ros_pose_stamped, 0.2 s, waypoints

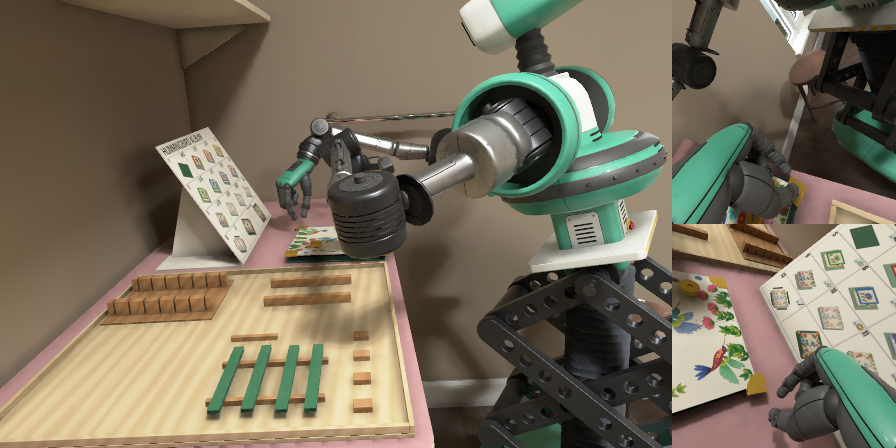R 671 6 48, -5 0 -100, 37 93 -2, 5, tips 15 32 125, 16 61 126, 6 44 74, -10 40 66, -22 39 60. L 358 128 56, 3 -1 -100, 29 96 0, 4, tips 15 -33 124, 15 -61 126, 6 -43 75, -10 -40 66, -22 -39 60. Base. Camera -164 1113 385, 53 -81 -26, -84 -53 -7
right_pose: {position: {x: 0.6710, y: 0.0064, z: 0.0477}, orientation: {x: -0.186, y: -0.982, z: 0.007, w: 0.023}}
right_gripper: {position: 0.0050}
right_thumb: {thumb_x: 0.0153, thumb_y: 0.0323, thumb_z: 0.1250}
right_index: {index_x: 0.0158, index_y: 0.0609, index_z: 0.1256}
right_middle: {middle_x: 0.0062, middle_y: 0.0437, middle_z: 0.0741}
right_ring: {ring_x: -0.0099, ring_y: 0.0400, ring_z: 0.0661}
right_little: {little_x: -0.0217, little_y: 0.0387, little_z: 0.0599}
left_pose: {position: {x: 0.3577, y: 0.1285, z: 0.0557}, orientation: {x: 0.145, y: 0.989, z: -0.004, w: 0.016}}
left_gripper: {position: 0.0039}
left_thumb: {thumb_x: 0.0152, thumb_y: -0.0331, thumb_z: 0.1244}
left_index: {index_x: 0.0154, index_y: -0.0607, index_z: 0.1259}
left_middle: {middle_x: 0.0065, middle_y: -0.0434, middle_z: 0.0747}
left_ring: {ring_x: -0.0100, ring_y: -0.0402, ring_z: 0.0662}
left_little: {little_x: -0.0217, little_y: -0.0392, little_z: 0.0600}
base: {forward: 0.0000, left: 0.0000, turn_left: 0.000}

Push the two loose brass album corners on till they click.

right_pose: {position: {x: 0.6750, y: 0.0113, z: 0.0437}, orientation: {x: -0.167, y: -0.986, z: 0.004, w: 0.004}}
right_gripper: {position: 0.0055}
right_thumb: {thumb_x: 0.0151, thumb_y: 0.0323, thumb_z: 0.1250}
right_index: {index_x: 0.0150, index_y: 0.0606, index_z: 0.1255}
right_middle: {middle_x: 0.0061, middle_y: 0.0437, middle_z: 0.0738}
right_little: {little_x: -0.0215, little_y: 0.0387, little_z: 0.0599}
left_pose: {position: {x: 0.3373, y: 0.1345, z: 0.0497}, orientation: {x: 0.165, y: 0.986, z: 0.002, w: 0.004}}
left_gripper: {position: 0.0043}
left_thumb: {thumb_x: 0.0152, thumb_y: -0.0329, thumb_z: 0.1244}
left_index: {index_x: 0.0161, index_y: -0.0611, index_z: 0.1253}
left_middle: {middle_x: 0.0065, middle_y: -0.0435, middle_z: 0.0738}
left_ring: {ring_x: -0.0099, ring_y: -0.0407, ring_z: 0.0659}
left_little: {little_x: -0.0212, little_y: -0.0398, little_z: 0.0591}
base: {forward: 0.0000, left: -0.0001, turn_left: -0.001}
